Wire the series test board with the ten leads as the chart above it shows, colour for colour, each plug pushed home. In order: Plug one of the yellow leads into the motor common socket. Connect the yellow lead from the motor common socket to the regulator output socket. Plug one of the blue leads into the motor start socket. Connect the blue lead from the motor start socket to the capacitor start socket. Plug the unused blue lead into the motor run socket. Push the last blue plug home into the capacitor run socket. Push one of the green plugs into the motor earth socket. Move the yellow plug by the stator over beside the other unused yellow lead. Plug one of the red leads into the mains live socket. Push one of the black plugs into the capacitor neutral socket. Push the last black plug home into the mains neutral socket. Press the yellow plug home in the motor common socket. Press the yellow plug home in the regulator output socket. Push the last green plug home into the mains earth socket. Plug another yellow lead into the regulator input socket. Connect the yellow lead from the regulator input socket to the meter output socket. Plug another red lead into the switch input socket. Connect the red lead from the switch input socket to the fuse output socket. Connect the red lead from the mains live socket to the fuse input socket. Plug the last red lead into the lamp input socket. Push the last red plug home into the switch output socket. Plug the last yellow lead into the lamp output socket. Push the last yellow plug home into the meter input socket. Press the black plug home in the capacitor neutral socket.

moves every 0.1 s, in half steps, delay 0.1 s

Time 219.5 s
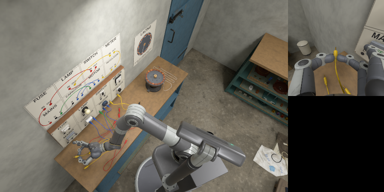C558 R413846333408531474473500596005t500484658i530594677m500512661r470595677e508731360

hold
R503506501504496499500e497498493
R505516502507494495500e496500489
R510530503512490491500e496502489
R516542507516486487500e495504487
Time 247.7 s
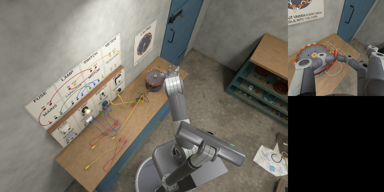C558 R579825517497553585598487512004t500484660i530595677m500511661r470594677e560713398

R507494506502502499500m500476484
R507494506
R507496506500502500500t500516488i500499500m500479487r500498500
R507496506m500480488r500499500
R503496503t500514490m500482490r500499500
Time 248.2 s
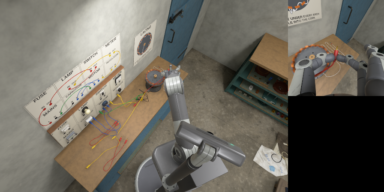C558 R581824519498553585599486510004t500484660i530594677m500511661r470593677e560713398

R503498501m500483490
Rt500511492i500499500m500487493r500499501
hold
Ri500501500m500488494r500501500
hold
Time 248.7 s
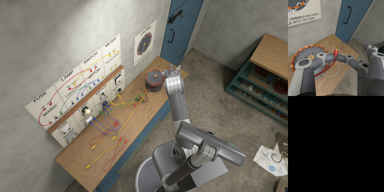C558 R581824519498553585599486510004t500484660i530592677m500511661r470593677e560713398

hold
hold
hold
hold
hold
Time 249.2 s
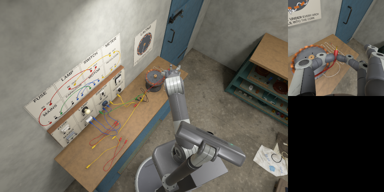C558 R581824519498553585599486510004t500484660i530594677m500511661r470594677e560713398

hold
hold
hold
hold
hold
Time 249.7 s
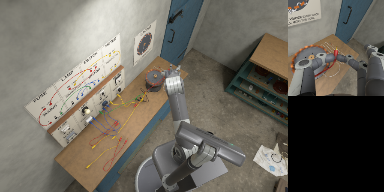C558 R581824519498553585599486510004t500484660i530594677m500511661r470594677e560713398

hold
hold
hold
R501500502502504499500
R501502502502508499500
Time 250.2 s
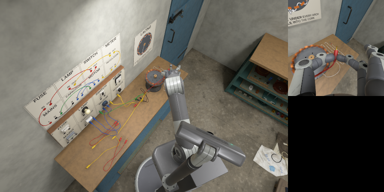C558 R581823519499552585599486510004t500484660i530594677m500511661r470594677e560713398

R498506501502516499500
R501508502504522499500t500512491m500486492r500501499
R499510503506528498500t500514490m500483490e413544491
R500510504506530498500t500515489m500481488e400556486
R499508503506528500500t500517488m500479487
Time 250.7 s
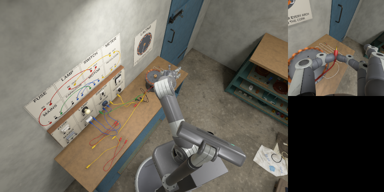C558 R581826519515550585599486490004t500484660i530594677m500512661r470594676e547719397

R501508502506526500500t500518487m500476485
R501506502506520498500t500519486m500475484
R498504501503512497500
hold
Rt500518487m500477485r500499500
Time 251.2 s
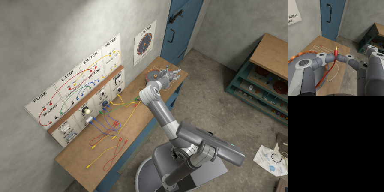C558 R581827520530547583595486473004t500484660i530594677m500512661r470595676e528733393

Rt500514490i500498501m500482490r500497501
Rt500511492i500497501m500488493r500496502
Ri500498500r500499501
Ri500500499r500501500
Ri500502499
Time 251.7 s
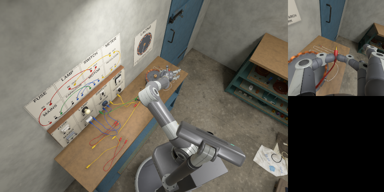C558 R581827520531547583595486473005t500484659i530591678m500512662r470592677e527733393

hold
hold
R503498501
R506498504
R507498506i500501500r500502499
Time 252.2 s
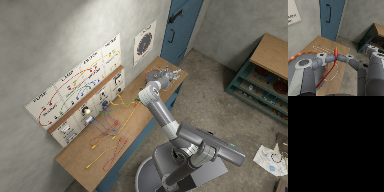C558 R582827520531547583595486473005t500485659i530593677m500512662r470593677e527733393

R509498505
R509498507
R511498506m500485491
R511498506t500513491m500482489
R509496507t500514490m500480487
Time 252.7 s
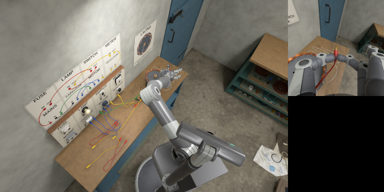C558 R584827521531547583595486473005t500484659i530595676m500512662r470594676e529733394

R510496509t500516489m500477485
R510496509t500517488m500475483
R512496508t500518487m500474482
R512496508
R511496506
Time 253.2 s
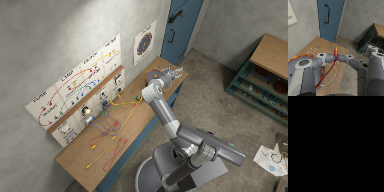C558 R586826523531547583595486473005t500484659i530595677m500512662r470594676e531732396

R511496506
R512496508
R512496508
R512498508
R512498508
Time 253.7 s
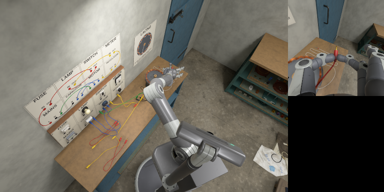C558 R589825525531547583595486472005t500484659i530595677m500512661r470594676e534732398

R512496508
R512496508
R514496508
R514496508
R513496510
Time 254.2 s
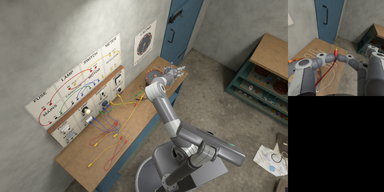C558 R591825527531547583595486473004t500484660i530595677m500512661r470594676e536731399

R513498510
R514498508
R511498506
R509496507
R510498509
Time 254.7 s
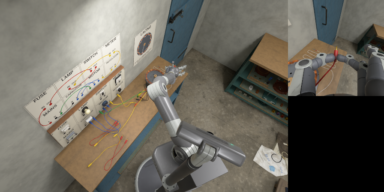C558 R593824529531547583595486473004t500484660i530595677m500512661r470594676e539731401

R512498508
R511498506
R509496505
R508498503
hold
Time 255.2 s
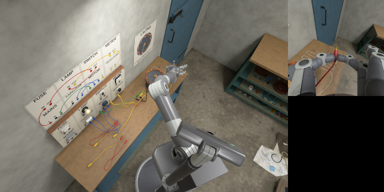C558 R595823531531547583595486473004t500484660i530595677m500512661r470594676e541731402

hold
hold
hold
hold
hold
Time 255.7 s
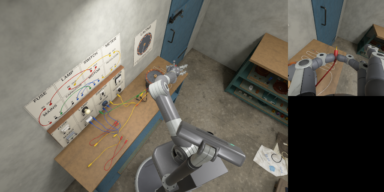C558 R596823531531547583595486473004t500484660i530595677m500512661r470594676e541731402

hold
hold
hold
hold
hold
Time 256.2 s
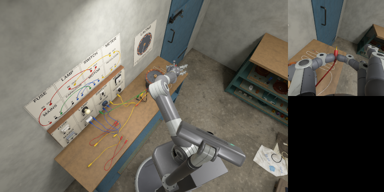C558 R596823531531547583595486473004t500484660i530595677m500512661r470594676e542731403

hold
hold
hold
hold
hold
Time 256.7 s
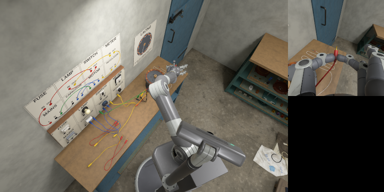C558 R596823531531547583595486473004t500484660i530595677m500512661r470594676e542731403

hold
R501500502
hold
hold
hold
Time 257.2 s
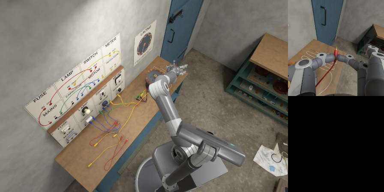C558 R596823531531547583595486473004t500484660i530595677m500512661r470594676e541731403

hold
hold
hold
hold
hold
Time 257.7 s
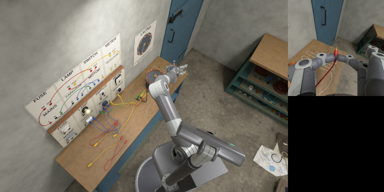C558 R596823531531547583595486473004t500484660i530595677m500512661r470594676e541731403

hold
hold
hold
hold
hold
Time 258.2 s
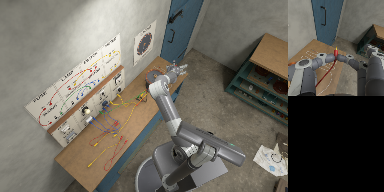C558 R596823531531547583595486473004t500484660i530595677m500512661r470594676e541731403

hold
R503498503
R506498504
R509498505
R511498506
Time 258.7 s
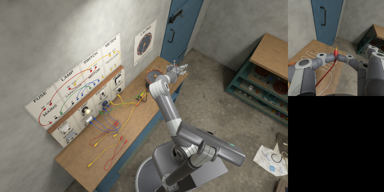C558 R597823531531547583595486473004t500484660i530595677m500512661r470594676e542731403

R509498507
R509500507
R509500507
R509498507
R509496507
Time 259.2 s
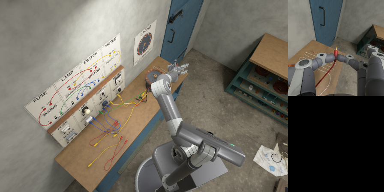C558 R599823533531547583595486473004t500484660i530595677m500512661r470594676e544731404

R511498506
R512498508
R512498508
R509498507t500516489i500499500m500477485r500499500
R507498506t500513491i500497501m500482489r500497501
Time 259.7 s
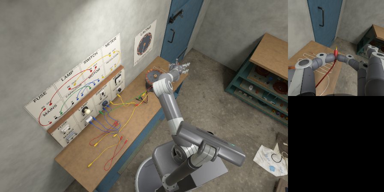C558 R602822535531547583595486472004t500484660i530595677m500512661r470594676e547731406

R509498507t500510494i500497501m500487493
R509498507i500499500r500499501
R509498507t500510493i500501500r500501500
R509498507i500502499
R509498507
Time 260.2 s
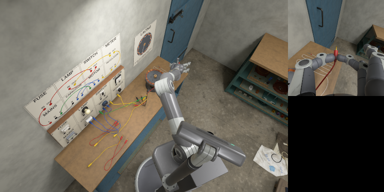C558 R604822537531547583595486473005t500484659i530593677m500512662r470593677e550731407

R509498507
R509498505
R509498505
R509498507
R509500507
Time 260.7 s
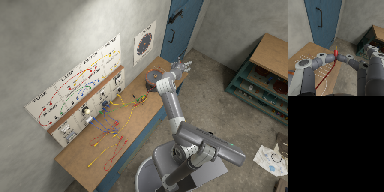C558 R606821539531546583595486473005t500484659i530594676m500512662r470593677e552731409

R509500507e504504505
R509498507e504504505
R509498505
R509498505
R509498507
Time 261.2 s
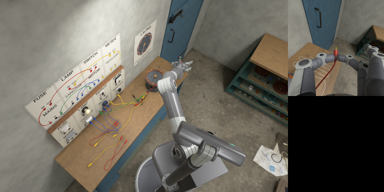C558 R609821541531547583595486473005t500484659i530594676m500512662r470593677e554732410

R509498505
R506498504
R503498503501500502500
hold
hold
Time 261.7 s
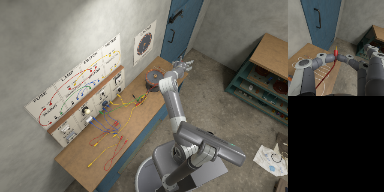C558 R610821542531547583595487472005t500484659i530594676m500512662r470593677e556732411

hold
hold
hold
hold
hold
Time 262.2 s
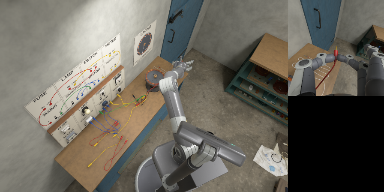C558 R610821542531547583595487472005t500484659i530594676m500512662r470593677e556732411

hold
Rt500509494i500501500m500486491r500502499
hold
R502500499
R509500494500502500500
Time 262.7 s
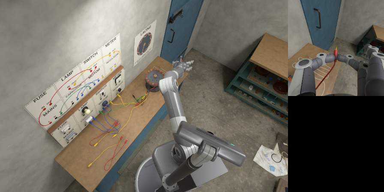C558 R610821542531547583595487472005t500484659i530595676m500512662r470594676e556732411

R518502491502502499500
R528504485504504500500
R540506480505506502500
R545506478505506502500
R547504477504506500500
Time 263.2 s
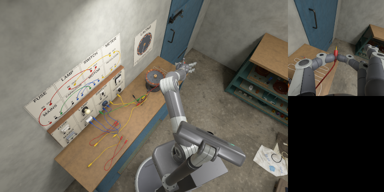C558 R618822538533544583594488469005t500484659i530595676m500512661r470595676e557732411

R544506476504506500500
R544504476505506502500
R544504481505506502500e511504506
R542504488504504500500
R537504496504502499500
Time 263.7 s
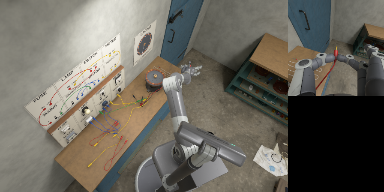C558 R630823533537541583592491463005t500484659i530595676m500512661r470595676e561731412

R537500501502502499500
R536500503502502499500
R536500505502502499500
R535502506502502499500
R536500505
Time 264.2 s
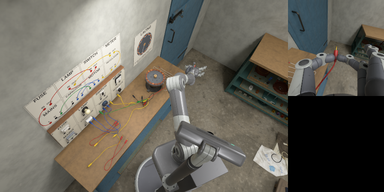C558 R640823533539539583592491461005t500484659i530595676m500512661r470595676e567733415

R534498504
R534498504502502499500
R532498505
R525500503
R518500502
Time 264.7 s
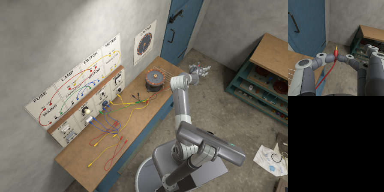C558 R650823535541538583591491460005t500484659i530595676m500512661r470595676e574734417

R512500502502500499500
hold
hold
R502498499
hold
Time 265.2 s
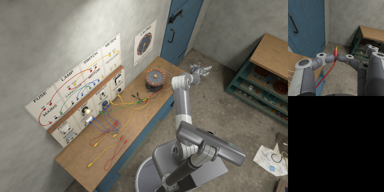C558 R651824535541537583591491460005t500484659i530595676m500512661r470595676e576735418

hold
hold
hold
hold
hold
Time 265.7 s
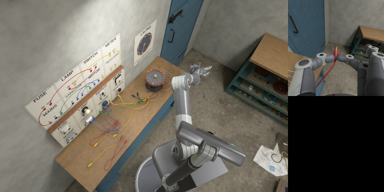C558 R652823535541537583591491459005t500484659i530595676m500512661r470595676e576735418

hold
R503500501
R505500502
R510500503
R510498505e501506504
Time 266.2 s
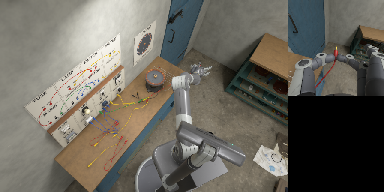C558 R652823535541537583591491460005t500484659i530595676m500512661r470595676e576735418

R510498505
R510498505
R513498506t500510494m500485491
R511498506t500512493m500483490
R509498505t500510494i500499500m500486492r500499501
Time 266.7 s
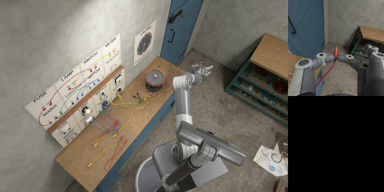C558 R655823537541537583591491459005t500484660i530595676m500512661r470595676e578736419

R510496505m500485491r500499500
R512498504
R513498506t500511493m500484490
R511498506t500513492i500501500m500482489r500501500
R509498505t500515491m500480487
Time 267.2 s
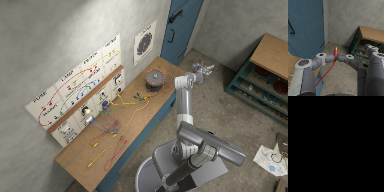C558 R658822538541537583591491459005t500484660i530594676m500512661r470593676e581736419

R510500505t500516490m500477485
R513498506t500518488m500475483
R511498506m500474482
R510498505
R510498505
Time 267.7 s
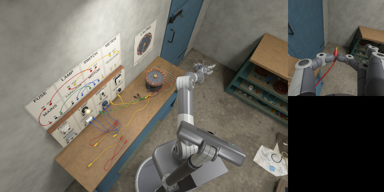C558 R661822539541537583591491459004t500484660i530595676m500511661r470594676e583737420

R511498506
R513498506
R513498506
R510500505
R510500505
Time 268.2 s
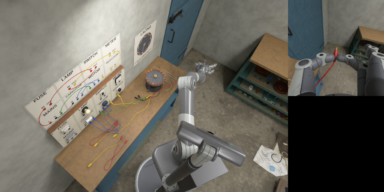C558 R663822541541537583591491459004t500484660i530595676m500511661r470594676e586737420

R511498506
R513498506
R513498506
R510498505
R510498505
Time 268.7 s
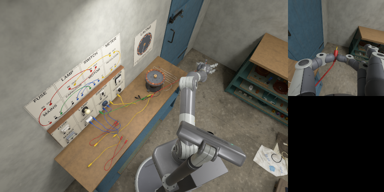C558 R666821542541537583591491459004t500484660i530595676m500511661r470594676e589738420

R511498506m500476484
R511498506t500515490i500498501m500481488r500498501
R508500503t500511493i500496502m500486492r500496502
R505500502t500510493i500497501m500487493r500498501
R503498503i500500499
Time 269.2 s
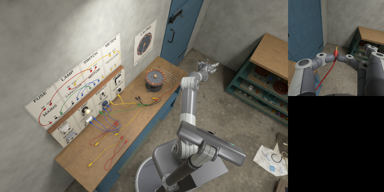C558 R669821543541537583591491459004t500484660i530592678m500511661r470592678e592739421

Ri500502499r500502499
hold
hold
hold
hold
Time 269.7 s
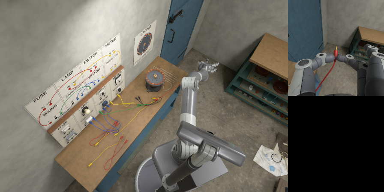C558 R669821544541537583591491460005t500484660i530594677m500512661r470593677e592739421

R498500501
hold
hold
hold
hold
